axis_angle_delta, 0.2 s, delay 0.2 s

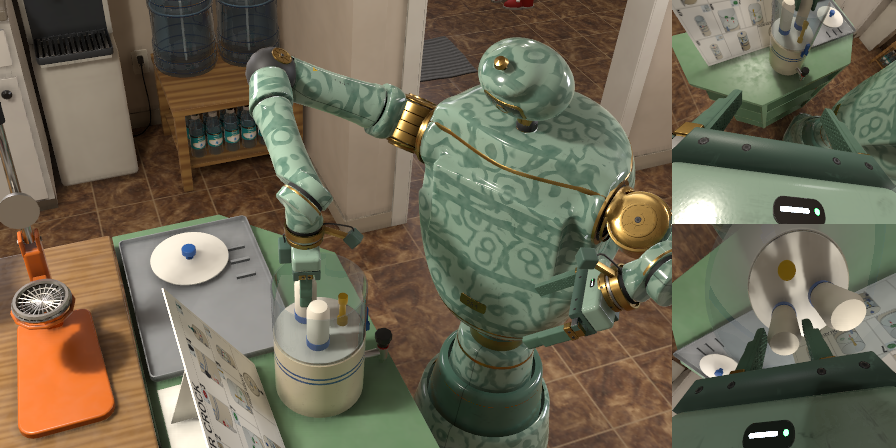R 447 -188 228, 1 0 -100, 71 71 1, 49. L 333 200 338, 26 -70 -66, -94 -35 0, 110. Base. Camera 1227 512 1266, -59 -48 -65, -64 77 2

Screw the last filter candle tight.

right position: 0.0 0.0 -0.1; rotation: 0.00 0.00 1.00 37.3
left position: 0.0 0.0 0.0
base: 0.0 0.0 0.0
